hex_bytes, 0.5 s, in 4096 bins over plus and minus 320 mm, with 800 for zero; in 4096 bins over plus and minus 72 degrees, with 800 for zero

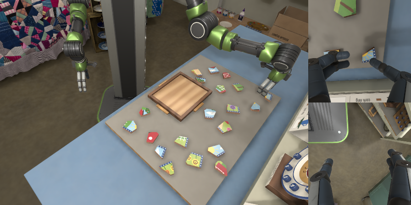R -356 781 804, 3 97 -24, 8 -24 -97, 126, tips 0 -75 146, 12 74 147, -12 74 147. L 553 629 631, -1 100 1, 81 1 59, 42, tips 0 30 129, 12 -29 130, -12 -29 130. Base. Camera 1496, 4 76 65, 100 -5 0

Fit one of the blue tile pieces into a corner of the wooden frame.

8008008008008008000008008008008008008008008008007A588D83B7FD8077BEAAA800800800800800800800800800800800800
